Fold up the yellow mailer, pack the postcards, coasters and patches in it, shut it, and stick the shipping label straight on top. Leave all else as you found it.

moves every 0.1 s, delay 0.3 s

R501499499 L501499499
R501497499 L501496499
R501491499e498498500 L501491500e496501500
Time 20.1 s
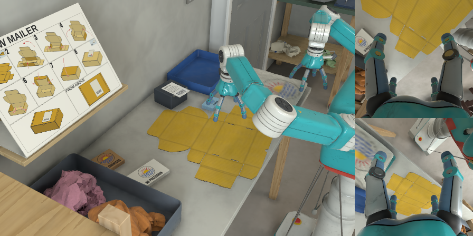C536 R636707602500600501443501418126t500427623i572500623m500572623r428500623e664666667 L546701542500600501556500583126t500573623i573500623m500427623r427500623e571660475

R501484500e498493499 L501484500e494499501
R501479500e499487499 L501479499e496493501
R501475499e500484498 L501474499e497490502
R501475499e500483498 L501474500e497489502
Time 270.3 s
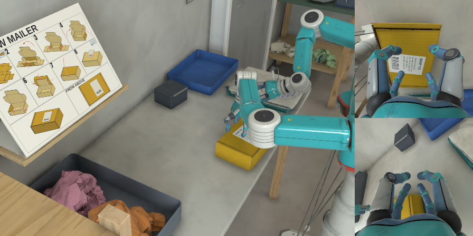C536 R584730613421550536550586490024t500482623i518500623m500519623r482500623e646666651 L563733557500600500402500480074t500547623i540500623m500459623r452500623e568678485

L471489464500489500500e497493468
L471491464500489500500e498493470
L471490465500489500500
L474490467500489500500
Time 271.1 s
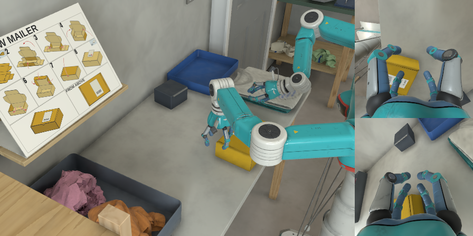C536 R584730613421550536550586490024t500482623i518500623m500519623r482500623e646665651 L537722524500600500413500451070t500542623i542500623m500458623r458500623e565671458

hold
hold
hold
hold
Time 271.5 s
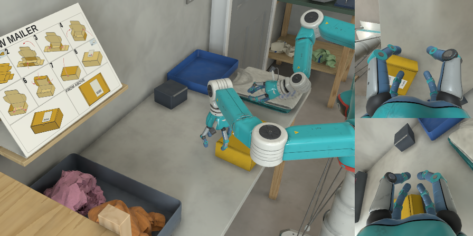C536 R584730613421550536550586490024t500482623i518500623m500519623r482500623e646665651 L537722523500600500413500451070t500542623i542500623m500458623r458500623e565671457

hold
hold
hold
hold
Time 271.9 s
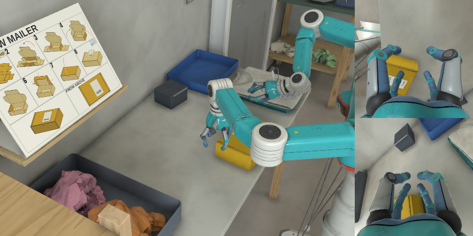C536 R584730613421550536550586490024t500482623i518500623m500519623r482500623e646665651 L537722524500600500413500451070t500542623i542500623m500458623r458500623e565671457

hold
hold
hold
hold
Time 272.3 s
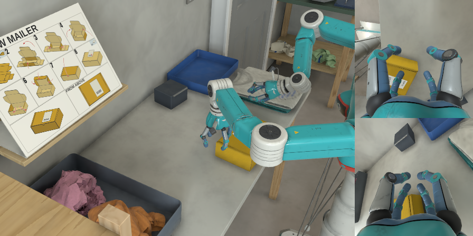C536 R584730613421550536550586490024t500482623i518500623m500519623r482500623e646665651 L537722524500600500413500451070t500542623i542500623m500458623r458500623e565671457

done
